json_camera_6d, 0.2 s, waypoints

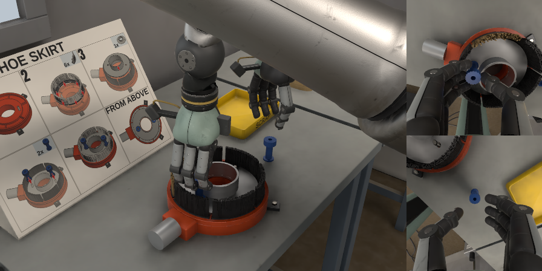R 146 -43 984, 1 85 53, -38 -48 79, 38, tips 0 -29 145, 23 27 146, 0 27 147, -23 27 147. L -7 72 840, -1 85 53, 41 -48 78, 22, tips 0 19 144, 23 -13 145, 0 -21 147, -23 -12 145. Base. Camera 593, 0 -85 -53
{"right": {"position": [0.146, -0.043, 0.984], "rotation": [-0.923, 0.206, -0.324, -0.384, -0.484, 0.786], "gripper": 0.038, "thumb": [0.000, -0.029, 0.145], "index": [0.023, 0.027, 0.146], "middle": [0.000, 0.027, 0.147], "ring": [-0.023, 0.027, 0.147]}, "left": {"position": [-0.007, 0.072, 0.840], "rotation": [-0.914, -0.219, 0.341, 0.405, -0.481, 0.777], "gripper": 0.022, "thumb": [0.000, 0.019, 0.144], "index": [0.023, -0.013, 0.145], "middle": [0.000, -0.021, 0.147], "ring": [-0.023, -0.012, 0.145]}, "base": [0.000, 0.000, 0.000]}

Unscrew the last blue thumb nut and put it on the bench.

{"right": {"position": [0.146, -0.043, 0.984], "rotation": [-0.923, 0.207, -0.324, -0.384, -0.485, 0.786], "gripper": 0.039, "thumb": [0.000, -0.029, 0.145], "index": [0.023, 0.027, 0.146], "middle": [0.000, 0.027, 0.147], "ring": [-0.023, 0.026, 0.147]}, "left": {"position": [-0.007, 0.073, 0.839], "rotation": [-0.902, 0.227, -0.368, -0.432, -0.477, 0.765], "gripper": 0.008, "thumb": [0.000, 0.008, 0.140], "index": [0.023, -0.012, 0.145], "middle": [0.000, -0.011, 0.144], "ring": [-0.023, -0.011, 0.145]}, "base": [0.000, 0.000, 0.001]}
